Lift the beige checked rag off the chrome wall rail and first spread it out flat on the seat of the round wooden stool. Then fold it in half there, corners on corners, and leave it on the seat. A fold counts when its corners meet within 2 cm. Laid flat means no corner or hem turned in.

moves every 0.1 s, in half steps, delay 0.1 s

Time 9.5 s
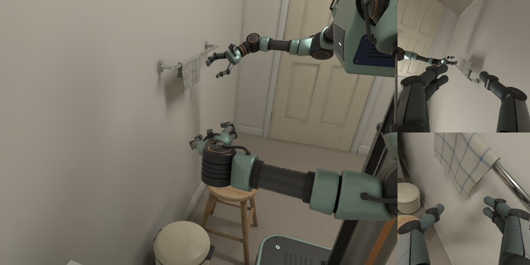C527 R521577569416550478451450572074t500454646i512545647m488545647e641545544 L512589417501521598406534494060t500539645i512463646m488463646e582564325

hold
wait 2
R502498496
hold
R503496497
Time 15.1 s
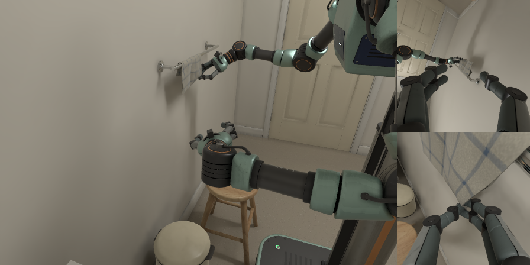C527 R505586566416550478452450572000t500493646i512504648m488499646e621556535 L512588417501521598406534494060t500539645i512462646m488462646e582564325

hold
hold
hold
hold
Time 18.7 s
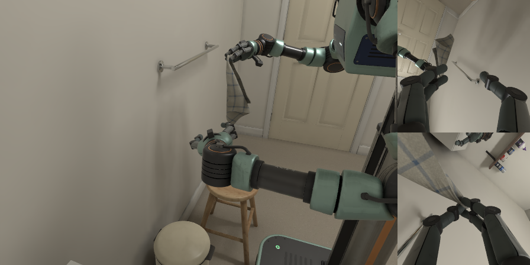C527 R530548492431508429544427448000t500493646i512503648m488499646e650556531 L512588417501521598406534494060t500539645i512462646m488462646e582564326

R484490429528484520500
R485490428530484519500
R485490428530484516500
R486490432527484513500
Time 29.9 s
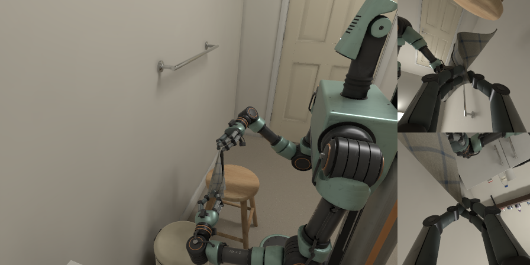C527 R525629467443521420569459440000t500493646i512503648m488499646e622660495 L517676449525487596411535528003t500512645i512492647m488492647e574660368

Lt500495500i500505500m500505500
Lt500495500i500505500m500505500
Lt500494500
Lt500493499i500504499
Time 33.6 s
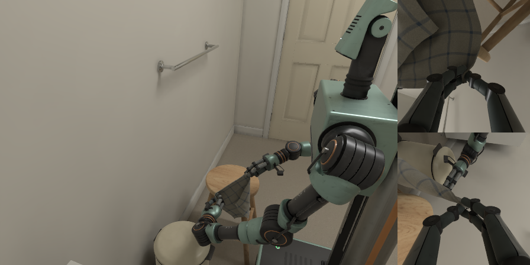C527 R561677485411535471476409465000t500493646i512503648m488499646e688633495 L525707480531510595416549522000t500508647i512497647m488496648e563655392

R540566531483526480500
R527564540486524483500
R514558546488522486500
R501550552494520490500
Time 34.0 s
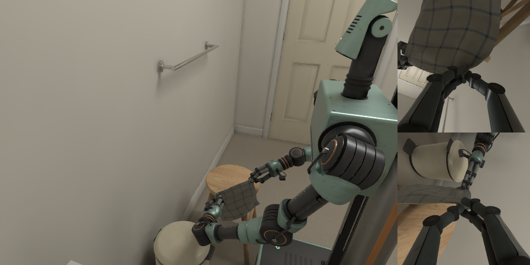C527 R567691493412543482460410482000t500494646i512503648m488499646e690631493 L525707480531511595416549522000t500508647i512497647m488495648e563655392

R492546555496518493500
R483542557496516495500
R478538557495514497500
R469530553496512498500
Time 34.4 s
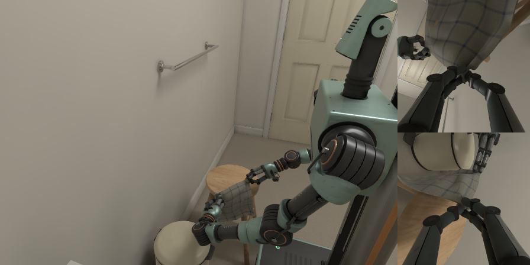C527 R565699503412547490454412490000t500494646i512503648m488499646e686635496 L525707480531511595416549522000t500508646i512497647m488495648e563655392

R464526550497510500500
R460522548497510500500
R460518545497508500500
R463514537500506500500
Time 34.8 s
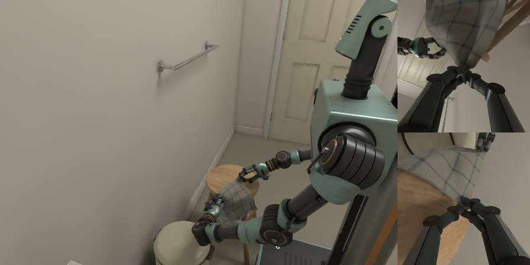C527 R557706516412547496453412497000t500494646i512503648m488499646e678642499 L525707480531511595416550522000t500508646i512497647m488496648e563655392

R472510529500504500500
R485504516
R497500505500502500500
hold
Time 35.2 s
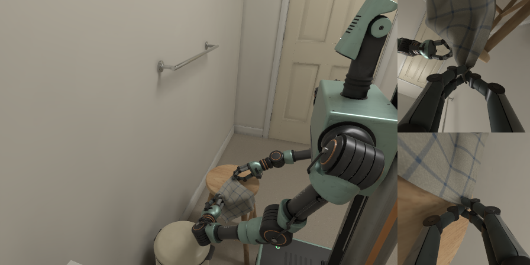C527 R552708521412547498453412498000t500494646i512503648m488499646e672646501 L525707480531511595416550522000t500508646i512497647m488496648e563655392

hold
hold
hold
Lt500491496i500507497m500508496
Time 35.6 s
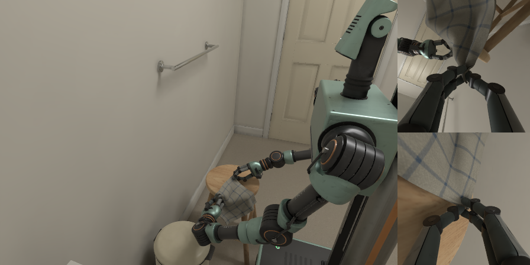C527 R552708521412547499453412499000t500494646i512503648m488499646e672646501 L525707480531511595416550522000t500508646i512497647m488496648e563655392

Lt500503498i500494499m500495498
Lt500518499i500479500m500480499
Lt500524499i500478499m500478498
Li500476500m500477500
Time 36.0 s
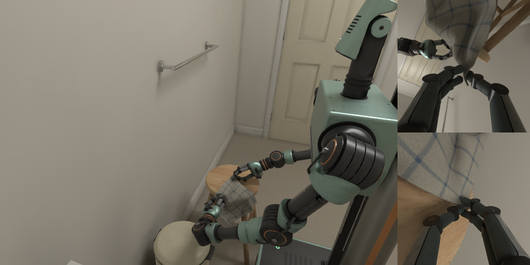C527 R552708521412547499453412499000t500494646i512503648m488499646e672646501 L525707480531511595416550522011t500516645i512488647m488487647e563655392

Li500486500
Lt500504500i500492500m500493500
hold
R499498508
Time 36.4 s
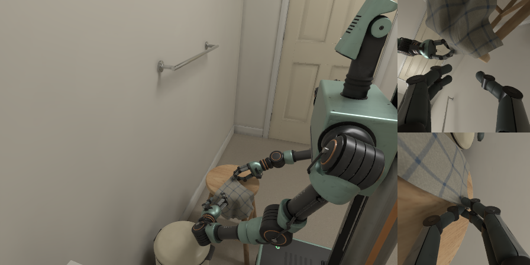C527 R552708521412547499453412499000t500494646i512503648m488499646e672646501 L525707480531511595416550522045t500532645i512470647m488470647e563655392

R498498528
R498498547499498498500
R496498559
R497500566 L499496490
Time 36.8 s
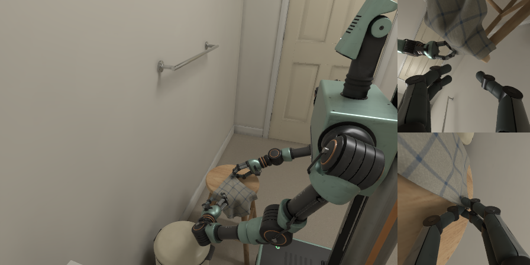C527 R552708528412547497453412499000t500494646i512503648m488499646e671645506 L525707480531511595416550522045t500532645i512469647m488470647e563655392

R497498569502500499500 L498490470
R498498568 L497482447
R495498568502498499500 L494474429
R495498568 L493468419498496501500
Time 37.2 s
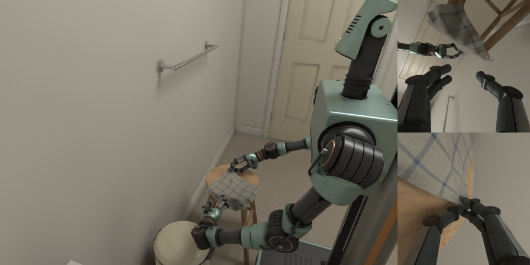C527 R551708542412548497452412498000t500494646i512503648m488499646e667642516 L524705472531511595416550522045t500532645i512469647m488470647e566657388

R497498566500500497500 L496462416494492502500
R497498566500498497500 L500456421490486501500
R497498566 L502450426484480500500
R497498564 L503444431480474501500
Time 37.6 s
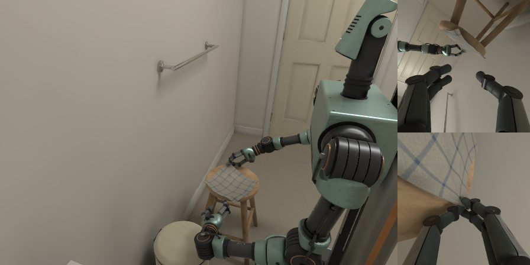C527 R550708556413549496451413497000t500494646i512503648m488499646e662640524 L523698456524517596414550512045t500532645i512469647m488470647e577661375

R499498551 L506440434477472504500
R499498535502500499500 L506440434477472504500
R499500517 L504444438480474504500
L505450448484478503500
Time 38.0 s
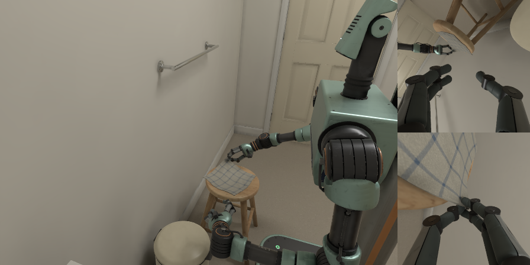C527 R549708566413550495451413497000t500494646i512503648m488499646e656640528 L524686442504534594413548486045t500532645i512469647m488470647e593660359

R502498499 L504462462489484502500
L503474473493488501500
L501488489496494501500
hold
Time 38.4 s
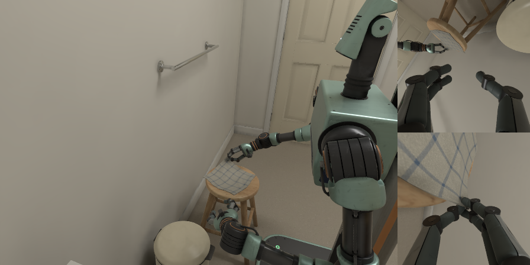C527 R549709566413550496450413497000t500494646i512503648m488499646e656640528 L524680435494541591415545474045t500532645i512469647m488470647e600657348

L500498500
hold
R500500500t500509496i500492496m500496498
R500504500t500499498i500503498m500507500
R500508503t500485500i500517499m500521501
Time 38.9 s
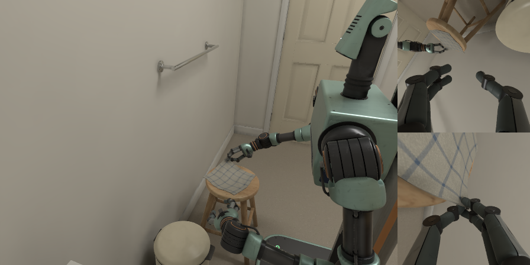C527 R549709566413550496450413497000t500494646i512503648m488500646e656640528 L524680434493542590415545473045t500532645i512469647m488470647e600657348

R501508510t500478500i500522499m500526500
R499506517t500478501i500523500
R498504525t500488500i500513500m500513500
R499502533499498498500t500496500
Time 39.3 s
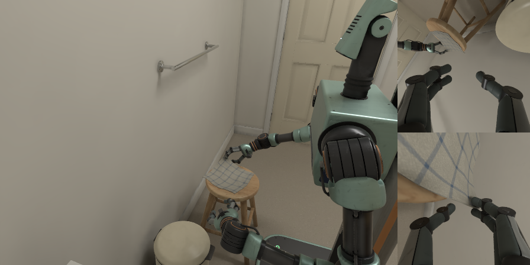C527 R549711569413550495450413497033t500473646i512524647m488523646e653641528 L524680434493542590415545473045t500532645i512469647m488470647e600657348

R499504535500494497500
R499506533502486496500
R500512524502478493500
R500512516501474492500
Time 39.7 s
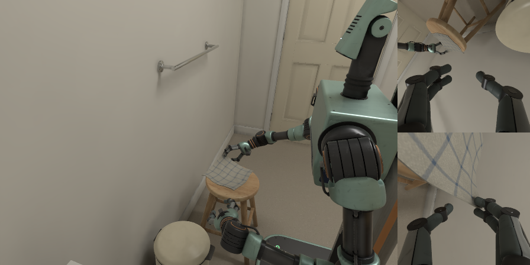C527 R549712576415552490449414493038t500471646i512527647m488526647e646642531 L524680435493542590415545473045t500532645i512469647m488470647e600657348

R499512511502474490500
R499510508502478493500
R501506507502482496500
R500504503502488496500
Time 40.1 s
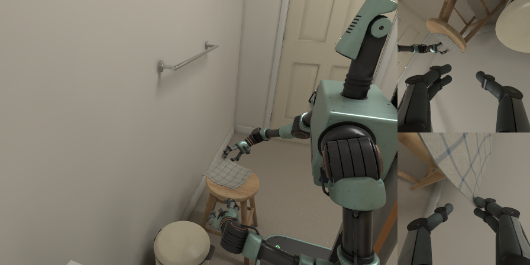C527 R549716578421556476447417483038t500471646i512527647m488526647e633641534 L524680435493542590415545473045t500532645i512469647m488470647e600657348

hold
hold
hold
hold
Rm500505500
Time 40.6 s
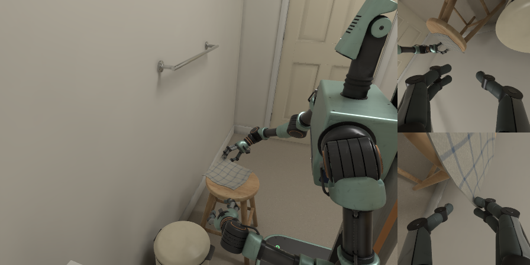C527 R548716578423557473446418481038t500471646i512527647m488526647e628640535 L524680435493542590415545473045t500532645i512469647m488470647e600657348

Rm500507501
Rm500507501
Rm500507501
Rm500507501
Rm500507501
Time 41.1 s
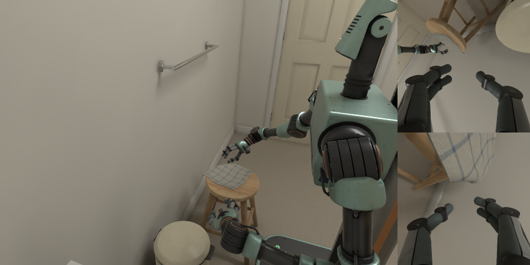C527 R548716578423558473446418481042t500471646i512527647m488533648e628640535 L524680435493542590415545473045t500532645i512469647m488470647e600657348

Rm500507500
Rm500506500
Rm500505500
Rm500505500
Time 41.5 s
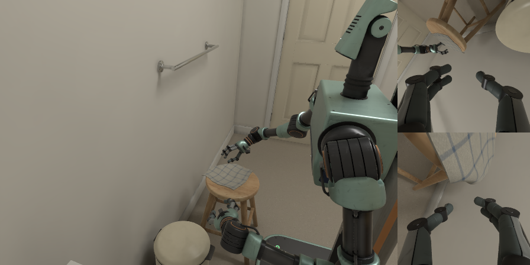C527 R548716578423558473446418481045t500471646i512527647m488541648e628640535 L524680435493542590415545473045t500532645i512469647m488470647e600657348

Rm500505499
hold
Rm500504499
Rm500504499
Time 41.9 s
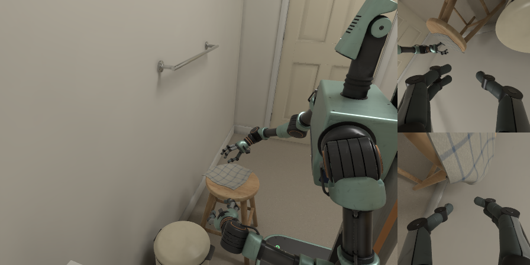C527 R548716578423558473446418481048t500471646i512527647m488546648e628640535 L524680435493542590415545473045t500532645i512469647m488470647e600657348

hold
R500496500
hold
Rm500501500
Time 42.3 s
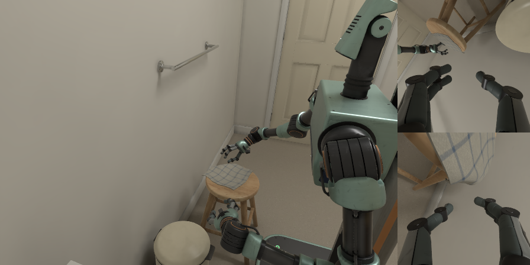C527 R548716578423557473446418481050t500471646i512527647m488550647e628640536 L524680435493542590415545473045t500532645i512469647m488470647e600657348

hold
hold
hold
hold
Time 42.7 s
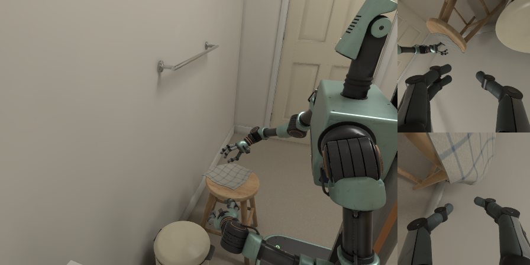C527 R548716578423558473446418481050t500471646i512527647m488551647e628640536 L524680435493542590415545473045t500532645i512469647m488470647e600657348

hold
hold
hold
hold
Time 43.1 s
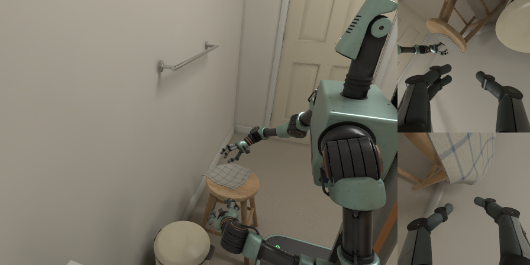C527 R548716578423557473446418481050t500471646i512527647m488551647e628640536 L524680435493542590415545473045t500532645i512469647m488470647e600657348

hold
hold
hold
R502484499t500506500i500495500m500495500
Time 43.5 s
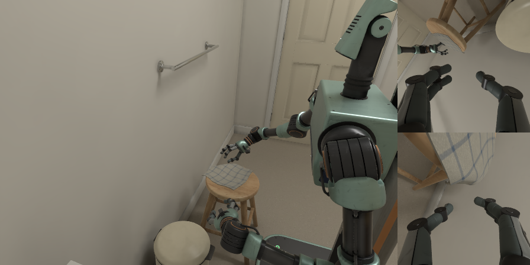C527 R548716578423558473446418481050t500471646i512527647m488551647e628640536 L524680435493542590415545473045t500532645i512469647m488470647e600657348

R500468500502500496500
R502442499502502490500t500506500i500495500
R501426492502502487500t500506500i500495500m500495500
R501434467505504482500t500506500i500495500m500495500
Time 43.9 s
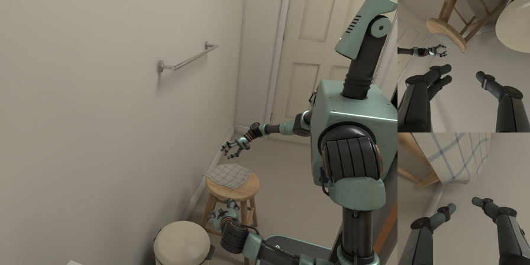C527 R548708578425561475442421481040t500477646i512522647m488546647e635639536 L524680435493542590415545473045t500532645i512469647m488470647e600657348

R498454443507504478500t500506500i500495500m500495500
R495472425506504473500t500506500i500495500m500495500
R495484415506504473500t500506500i500495500m500495500
R495494409506506471500t500506500i500495500m500495500
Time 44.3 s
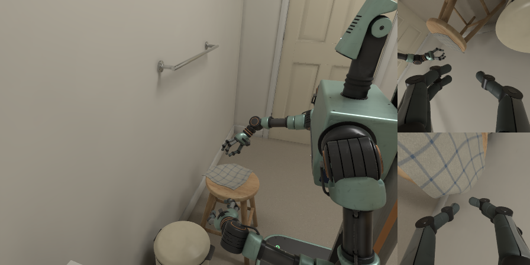C527 R548701566436574480429433479027t500484646i512517647m488541647e649633538 L524680434493542590415545473045t500532645i512469647m488470647e600657348

R495496403508506469500t500506500i500495500m500495500
R495494400508506467500t500506500i500495500m500495500
R496496398509506465500t500506500i500495500m500495500
R496502398509508465500i500495500m500495500
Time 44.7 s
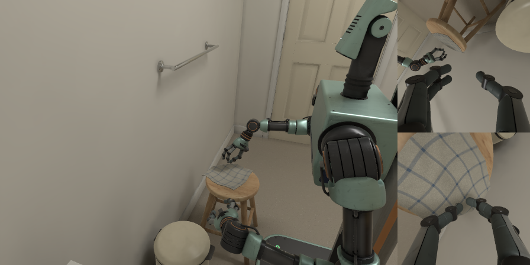C527 R548700546454588487415452479015t500491646i512511647m488535647e651639532 L524680435493542590415545473045t500532645i512469647m488470647e600657348

R497508402508506469500i500495500m500495500
R499518408507504475500i500495500m500495500
R500528415506504479500i500496500m500495500
R501534428504504483500m500495500
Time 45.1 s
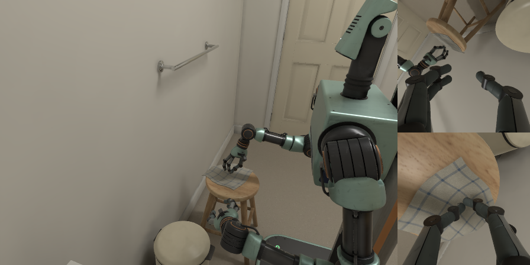C527 R548703529470595493407470480007t500494646i512507647m488531647e641654512 L524680434493542590415545473045t500532645i512469647m488470647e600657348

R500534442504502489500m500494500
R503530463502500493500m500494500
R503528482502500496500m500494500
R502524496m500494500
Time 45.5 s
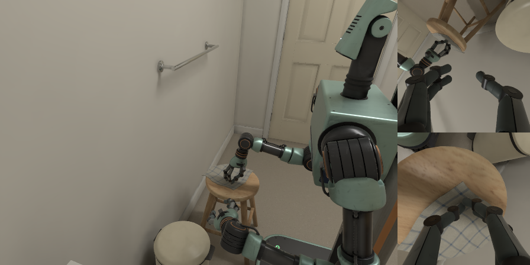C527 R548710516479598496404479481003t500494646i512505647m488524647e635660494 L524680434493542590415545473045t500532645i512469647m488470647e600657348

R502524499m500494500
Rm500494500
R502506499t500503500i500495499m500494500
Rm500494500
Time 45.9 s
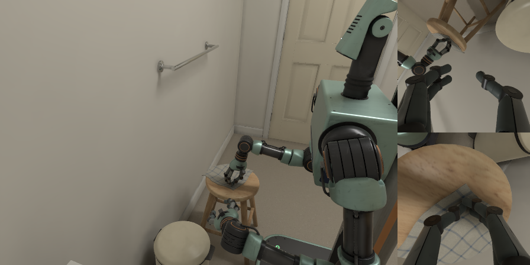C527 R548713516479598497404479481000t500496645i512505647m488517647e635660492 L524680434493542590415545473045t500532645i512469647m488470647e600657348

Rm500494499
Rm500494500
Rm500495500
Rm500495500
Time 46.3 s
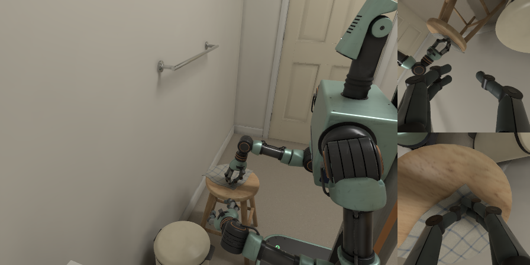C527 R548713516479598497404479481000t500498645i512504648m488511647e635660492 L524680434493542590415545473045t500532645i512469647m488470647e600657348

R502506496m500494500
R505504490m500494500
R507504483m500494499
R510504478m500493499
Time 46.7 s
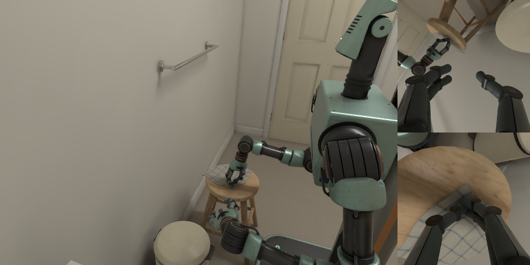C527 R548713515479598497404479481000t500498645i512504648m488507648e635660491 L524680434493542590415545473045t500532645i512469647m488470647e600657348

R510504475t500503499i500495498m500496498
R510504472t500506497i500492497m500494497
R510504472t500509496i500490496m500492496
R510504472m500492496
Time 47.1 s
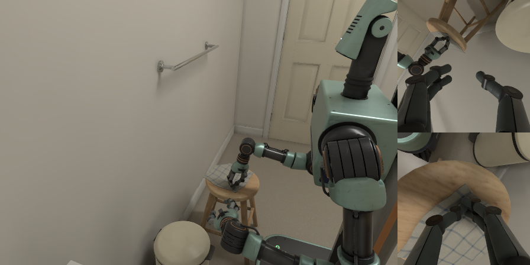C527 R549713510479598497404479481000t500498645i512504648m488505647e636661486 L524680434493542590415545473045t500532645i512469647m488470647e600657348

R509504476
R507504481
R507504486
hold
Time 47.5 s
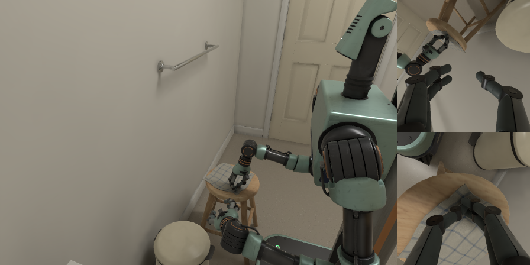C527 R551713506479598497404479481000t500499645i512503647m488505647e637661481 L524680434493542590415545473045t500532645i512469647m488470647e600657348

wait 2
R502502499t500507496i500492496m500494497
R502498499t500497499i500502498m500502499
R502494499t500482501i500516500m500515500
R500488500t500480501i500520500m500521500
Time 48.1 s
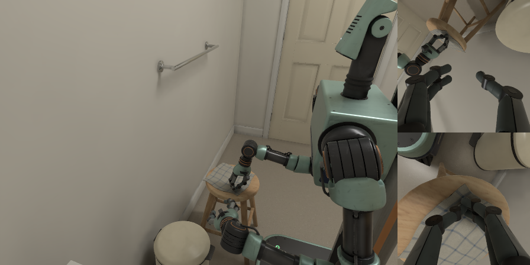C527 R551713505480598496404479481000t500497645i512504647m488506647e637661480 L524680434493542590415545473045t500532645i512469647m488470647e600657348

R500474506498500504500t500477501i500521500
R499460511498498507500m500512500
R498448523498498510500
R496446532496498514500
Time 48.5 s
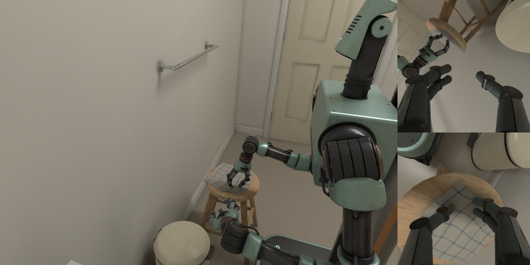C527 R551708507477597495405476481034t500474646i512525646m488525647e638661482 L524680434493542590415545473045t500532645i512469647m488470647e600657348

R493460556496498520500
R490478580494496524500t500499500
R488490596493496525500
R487496601492496528500
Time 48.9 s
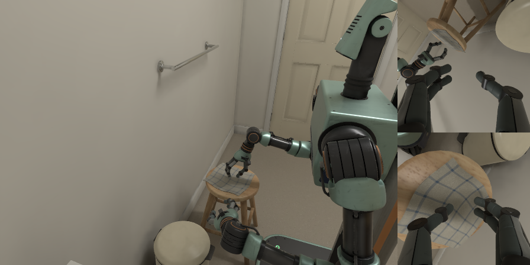C527 R548700520464593492410463480037t500472646i512527646m488527647e645657503 L524680434493542590415545473045t500532645i512469647m488470647e600657348

R487498604492496531500
R487498604492496531500
R486498603492496528500
R486496603492496528500
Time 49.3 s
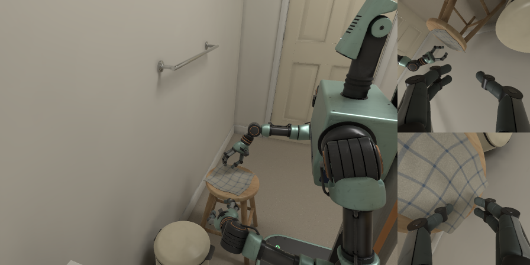C527 R545700541446583485420444480038t500472646i512527646m488527647e652643526 L524680434493542590415545473045t500532645i512469647m488470647e600657348

R486496603494498529500
R486498603494498529500
R486506594494498527500
R487514583495496525500
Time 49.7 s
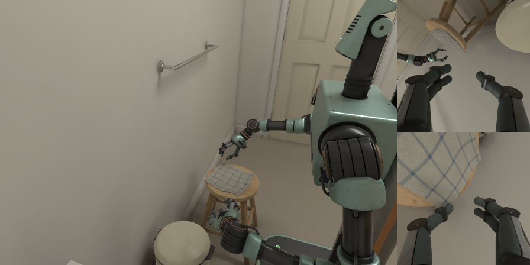C527 R542700563431570480433428482038t500472646i512527646m488527647e649637535 L524680434493542590415545473045t500532645i512469647m488470647e600657348

R492532558497498518500
R493548538499498514500
R497558521498500510500
R499556511498500507500
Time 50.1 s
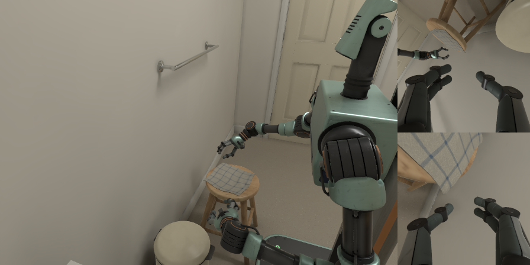C527 R539707574423560476443420483038t500472646i512527646m488527647e636640535 L524680435493542590415545473045t500532645i512469647m488470647e600657348

R501542504
R498526501501500502500
R500512500
hold
